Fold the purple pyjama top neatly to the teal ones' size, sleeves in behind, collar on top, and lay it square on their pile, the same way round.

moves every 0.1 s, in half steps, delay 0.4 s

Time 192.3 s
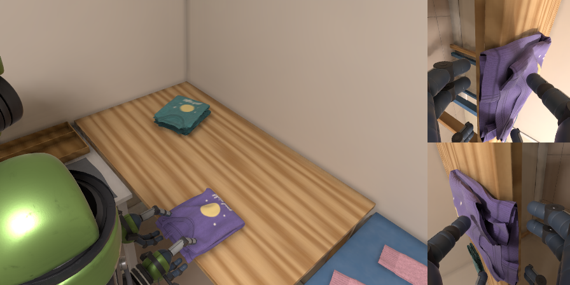C539 R490703379559549563461587469064t500459646i512540647m488540647e472674256 L471703402573549547537413532064t500541646i512460647m488460647e345672402

R509500507488500514500t500511498i500491499m500491499 L509500507488500512500t500489498i500509499m500509499
R507500505488500514500t500522494i500482496m500482496 L507498505488500512500t500479495i500517497m500517497
R505498503488500514500t500530490i500476494m500475494 L505498503488500514500t500471490i500523494m500523494
R503496504488500514500t500526490i500477494m500477494 L505498503488500514500t500474490i500523494m500522494
R503494504490500514500t500514496i500483496m500484496 L503494504488500514500t500486496i500517496m500515497
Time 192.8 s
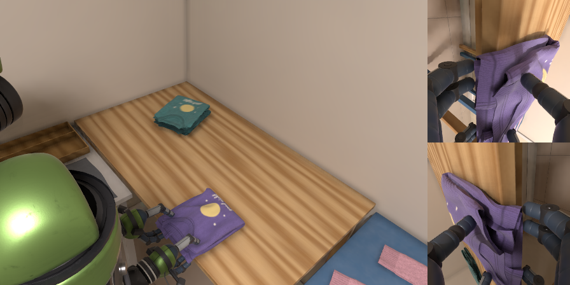C539 R493703381556557560455582464051t500466645i512534646m488534646e468674256 L473703404569557544544418538051t500533645i512466646m488466646e345673398

R503494504490500512500t500503501i500487497m500489498 L502494502490500512500t500497501i500512497m500509499
Rt500497504i500491498m500494500 Lt500503504i500509498m500505501
R500500502500500500500t500495504i500493498m500496500 L500500502500500500500t500505503i500508498m500504500
R503504504505500495500t500494504i500497500m500500501 L505504503t500505503i500504500m500500501
Ri500496500m500499501 Li500504500
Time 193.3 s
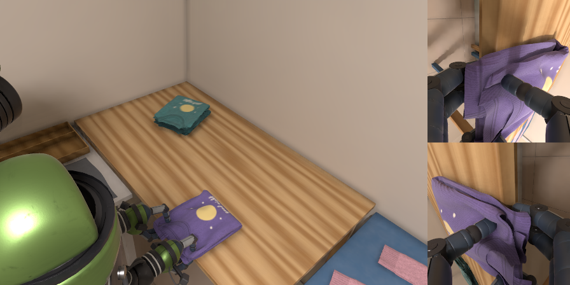C539 R493703381550567555448574458015t500490638i512523646m488521644e464675257 L473703405564566539550426544016t500511639i512477646m488479644e345674394

Rt500498501 L505504503
hold
Rt500501500 Lm500501500
Lt500499500
R505504503502500498500 L505504503i500504500
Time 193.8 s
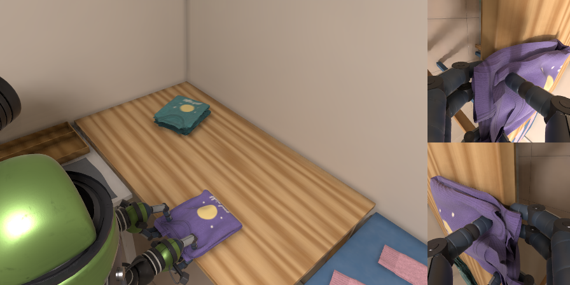C539 R493703381549568555446573457018t500484644i512521646m488518645e464675257 L473703404562568538552427545019t500516643i512479646m488482645e345674394

R500504502m500498500 L502504502
R498504500i500495499 L500504498m500501500
R498504498t500501500 L497504496
R495502497 L495502497i500504499m500501500
Rt500502500 L495502497
R495500497m500499500 L495500497m500501500
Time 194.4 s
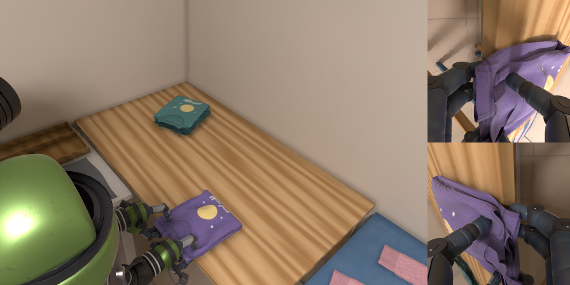C539 R493703380549567555447574458018t500484644i512520646m488517645e465675257 L473703404562568538552427545018t500516644i512480646m488482645e345674394

R495500497i500497500 L495498497t500498500
R495500497t500503499m500498500 L495498497t500497500i500502500m500502500
R495500497t500504499i500497500m500497500 Lt500496499i500503500m500503500
Rt500505498i500497499 Lt500495498i500504499m500504499
Rt500506498i500496499m500496499 L498500498t500493498i500505499m500504499
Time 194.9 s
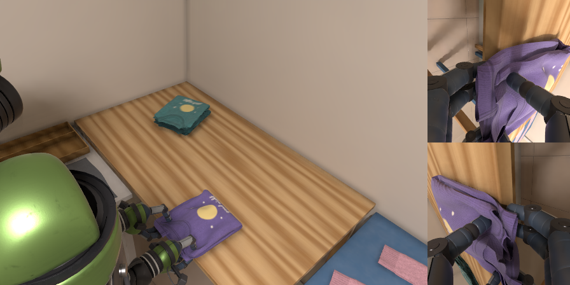C539 R492703380550567556447574458016t500483644i512516645m488516645e466674256 L472703404563568538552427545017t500517644i512483645m488483646e345673395

Rt500507498i500496499m500496499 Lt500493498m500504499
Rt500507498m500496499 Lt500493498i500504499m500504499
Rt500507498i500496499m500496499 Lt500492498i500505499m500505499
Rt500508497m500495498 Lt500492497i500506498m500505498
Rt500509497i500495498m500494498 Lt500491497i500506498m500506498
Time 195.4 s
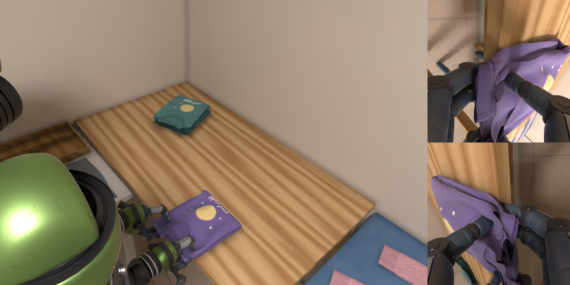C539 R491703380550567556448574458010t500486644i512512645m488513645e467674256 L472703403563568538552427545012t500515643i512487645m488486645e344673396

Rt500510496i500495498 Lt500489496i500507498m500507498
Lm500507498
Rt500506499i500498500m500498500 Lt500489496i500507498
Rt500502500i500501501m500501501 Lt500488495m500507497
Lt500491497i500505498m500504498
Rt500504499i500499500m500498500 Lt500495499i500502500m500502500
Rt500505498i500498499m500497499 Lt500494498i500503499m500502499
R502498500t500506498i500497499m500496498 L500498500t500492498i500504499m500503499
R502486500t500507498i500496499m500496498e498484498 L500486500t500491497i500505498m500505498e500484498
R502466500t500508498e498466498 L500468500i500506498e500466498
R500448500t500508497i500496498m500496498e500450500 L500448500t500490496i500507498m500507498e500450498
R500436500t500503499i500498499m500499500e500442500 L500436500t500490496i500508498e500442500
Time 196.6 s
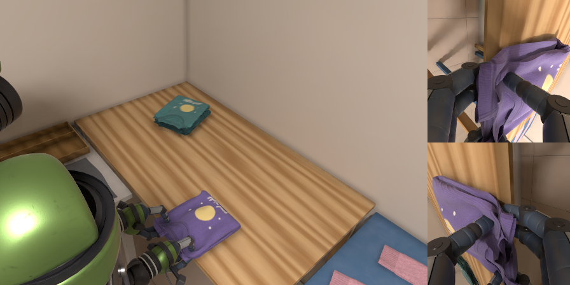C539 R491703380550566556448574458008t500487644i512511645m488512646e467674256 L472702403563568538552427545008t500514644i512488646m488488645e344673396

R500434500m500498500e500440500 L500434500t500489495i500508497m500508497e500440500
R500444500t500503499i500497500e500440500 L500444498t500488495i500509497m500508497e500440500
R500462500t500504498m500496499e500454500 L500462498e500454500
Rt500505498i500496499
Rt500507497i500495498m500495498
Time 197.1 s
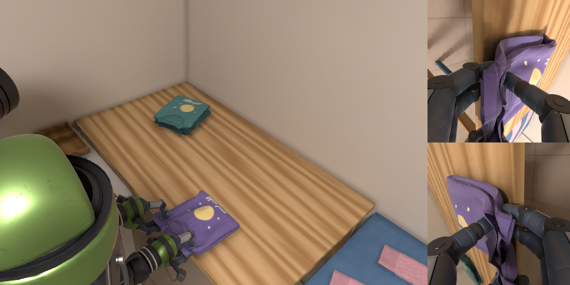C539 R491695380550567556448574458005t500489644i512511645m488511645e467668256 L472695403563568538552427545005t500511644i512490645m488489645e344667396

Rm500495498
Rt500508497i500494498m500494498 L500498500
Rt500509496m500494498
Rt500510496i500493498m500493498
Ri500493497
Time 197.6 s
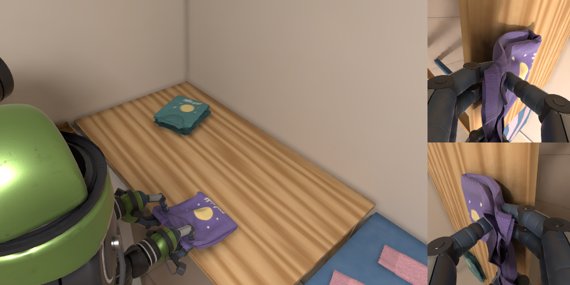C539 R492689380550567556447574458004t500489644i512510645m488510645e467660256 L472689403563568538552427545004t500511644i512490645m488490645e344659396

R500496500t500511495i500492497m500492497 L500498500
R500494500t500512495i500491497m500491497 L500494500
R500488502 L502488502
R502482502 L503482504
R505474503 L505474503
R505466505t500513494 L505466505
R507456507 L509456507
R510448508 L512448510
R514440510 L514442512
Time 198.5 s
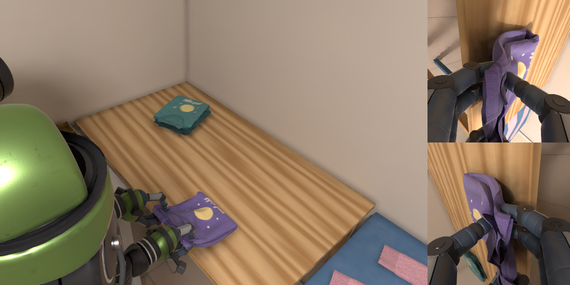C539 R492688380550567556448574458003t500489644i512509646m488509645e466660256 L472688403563568538552427545004t500511644i512490645m488490645e345659396

R517434513 L517436515
R521432519 L521432519498500500500
R526430522500500500500 L526430522
R531430525 L531432525
R533432527 L533434529
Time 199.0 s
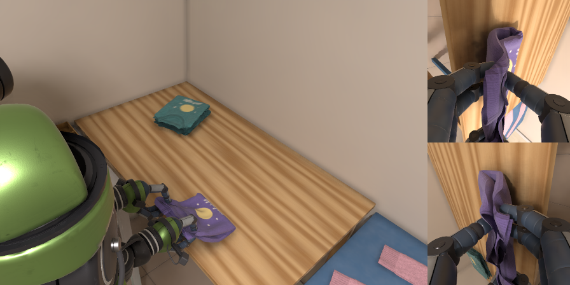C539 R493680381549567556447574458003t500489644i512509646m488509646e465661257 L474680405563568538552427545004t500511644i512490645m488490645e346660394

R537434528498500500500 L536436530
R540438532 L538436532
R540440534 L540438534500500500500
R543442535 L543442535
R543444535500498502500 L543444537500500502500
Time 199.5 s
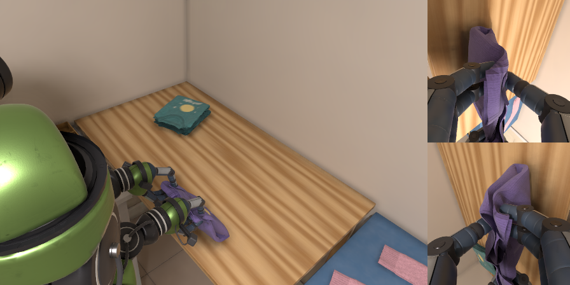C539 R498667385549567555447574458003t500489644i512509646m488509646e460664264 L479667409562569537552428546004t500511644i512490645m488490645e352664388

R545446537 L543446537
R547448539 L545448539
R547448539500500500500 L547450539
R548452540 L548452540
R550454540 L550454540500500500500
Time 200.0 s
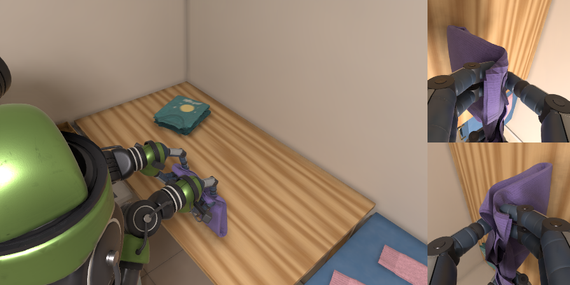C539 R506656392549568555447573457003t500489644i512509646m488509646e457668277 L486656415562569537552428546004t500511644i512490645m488490645e365668383

R550456542498500500500 L550456542
R552458542 L550460542
R552460544i500491496 L550462544
R552466544 L552464544500500500500
R550470542 L550470542
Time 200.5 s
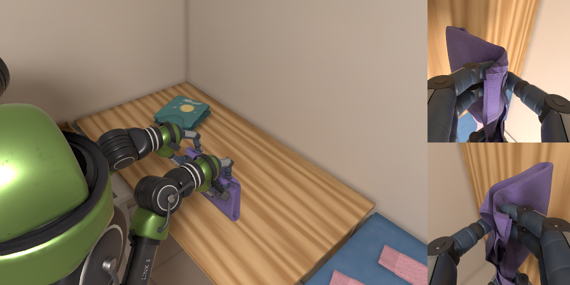C539 R515647399548569555446572457003t500489644i512509646m488510646e458671294 L495647423561570537553429546004t500511644i512490645m488490645e383671383

R547474539500500502500 L548474540
R542478533 L543480535
R538482530 L536482530
R531486525 L529484525
R524488520 L524488520
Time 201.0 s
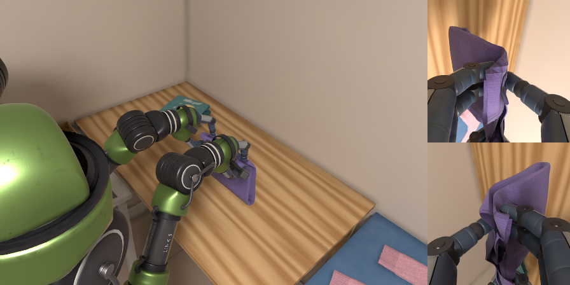C539 R525641408548569554446572456003t500489644i512509645m488510646e464671309 L506641431561570537553429546004t500511644i512490645m488490645e399671387

R517490515 L517492515
R512492510 L512494510
L507496505500500500500
L502496502
hold
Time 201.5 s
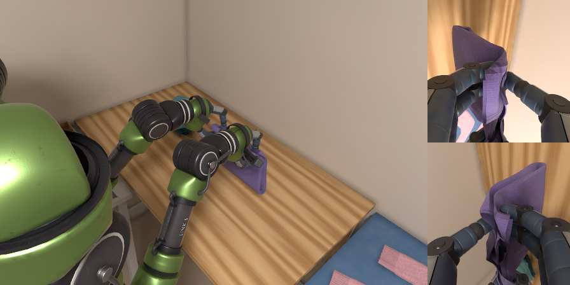C539 R532638414547570554445571456003t500489644i512509645m488510646e469669318 L513638438561570537553429546004t500511644i512490645m488490645e408669390

hold
hold
hold
hold
L497498496
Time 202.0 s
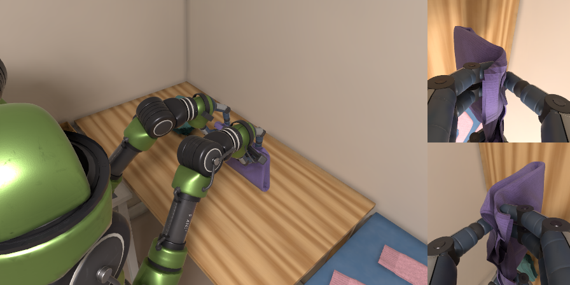C539 R534637415547570554445571456003t500489644i512509645m488510646e470669320 L514637439561570537553429546004t500511644i512490645m488490645e410669391

hold
hold
L498498498
R498498498
hold
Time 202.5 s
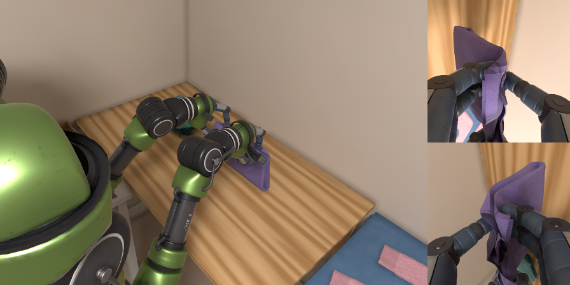C539 R534637415547570554445571456003t500489644i512509645m488510646e470669320 L514637439561570537553429546004t500511644i512490645m488490645e410669391

hold
hold
hold
B502505506
B506515519
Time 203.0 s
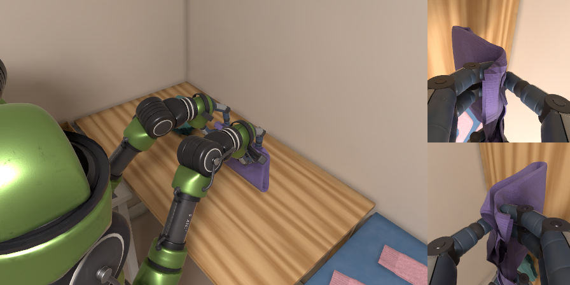C539 R534637415547570554445571456003t500489644i512509645m488510646e470669320 L514637439561570537554429546004t500511644i512490645m488490645e410669391

B510523529
B510522528
hold
B502504505
hold
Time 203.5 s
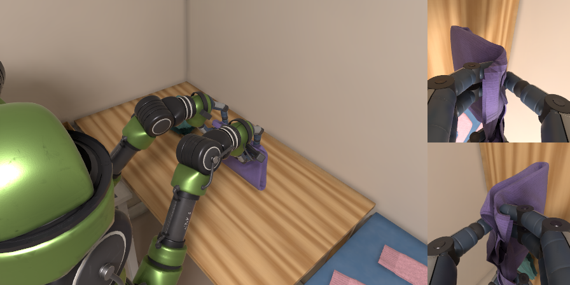C539 R532636419546569556446571455003t500489644i512509645m488510646e470669324 L512636442560570539553429547004t500511644i512490645m488490645e408669393

B500501502
B501502504
B502504506
B503506506
B503507507
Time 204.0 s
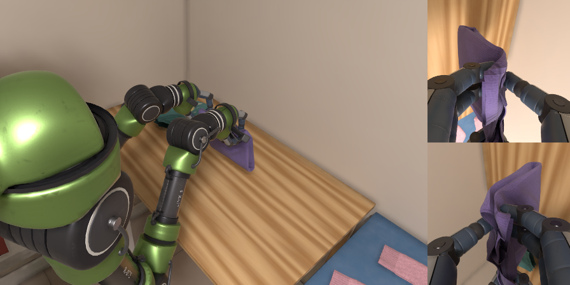C539 R525637433543570557449571452003t500489644i512509645m488510646e468669333 L503637455558570541550429550004t500511644i512490645m488490645e403669400

B503507508
B503506509
B503507510
B503508511
B504509511
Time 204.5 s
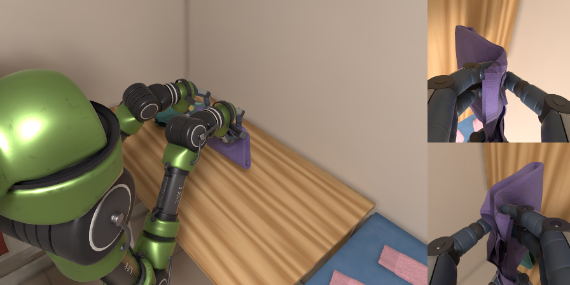C539 R522637438542570558450571451003t500489644i512509645m488510646e467669337 L500637459557570542549429551004t500511644i512490645m488490645e401669402

B505509512
R498498498 B505510512
B504510513
B504510513
B505510514
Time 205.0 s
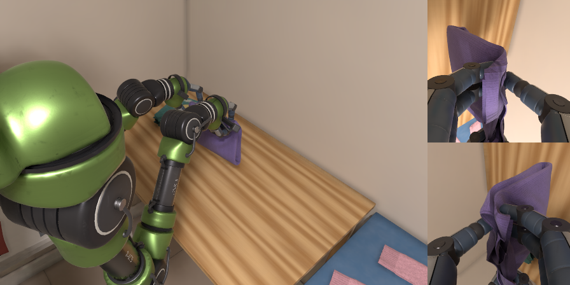C539 R517637445540570560451571449003t500489644i512509645m488510646e466669343 L494637466556570544547429553004t500511644i512490645m488490645e397669405

B505511513
B505511513
B504510513
B504510513
B504510513
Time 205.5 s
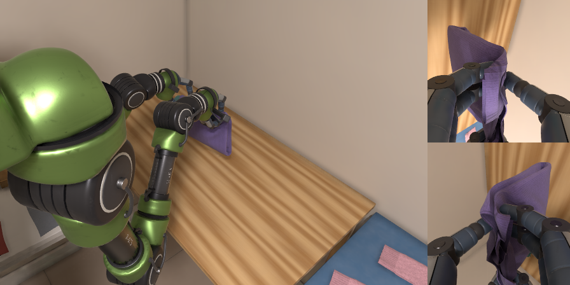C539 R510637455537570562454571447003t500489644i512509645m488510646e463669351 L486637475554570547545429555004t500511644i512490645m488490645e392669410

B505510513
B505509512
B504509511
B503508510
B503507510
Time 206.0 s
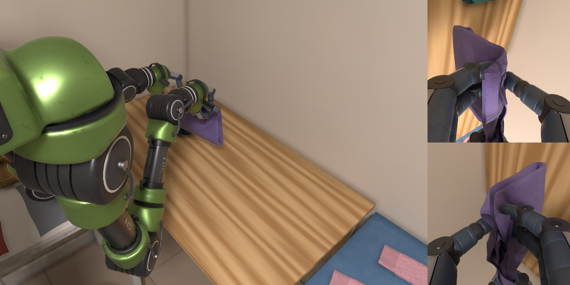C539 R502637466534570563456571445003t500489644i512509645m488510646e461669359 L478637484551570549542429557004t500511644i512490645m488490645e387669415

B503507509
B503506508
B503505507
Lm500508497 B502504506
B502504505
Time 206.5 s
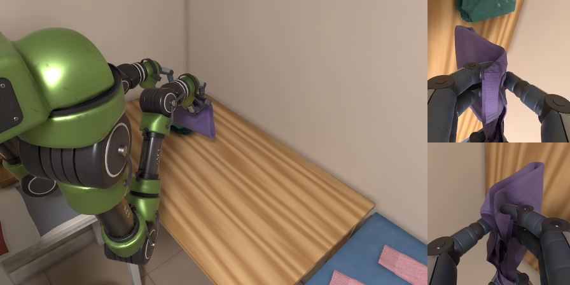C539 R495637474531570564459571443003t500489644i512509645m488510646e458669365 L470637492549570551540429558004t500511644i512490645m488490645e382669418

B501503503
B501502502
hold
hold
hold
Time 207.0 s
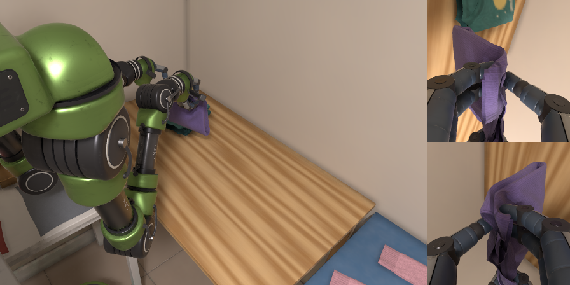C539 R491637479530570565460571442003t500489644i512509645m488510646e456669369 L465637496548570552538429559004t500511644i512490645m488490645e379669421

hold
hold
hold
hold
hold
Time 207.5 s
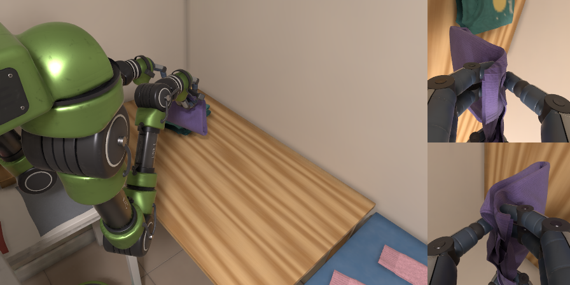C539 R490637480530570565460571442003t500489644i512509645m488510646e456669370 L465637497548570553538429560004t500511644i512490645m488490645e379669421

hold
hold
hold
hold
hold
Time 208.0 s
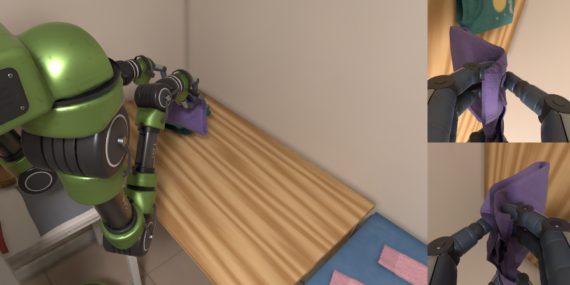C539 R490637480530570565460571442003t500489644i512509645m488510646e456669370 L465637497548570553538429560004t500511644i512490645m488490645e379669421

hold
hold
hold
hold
hold
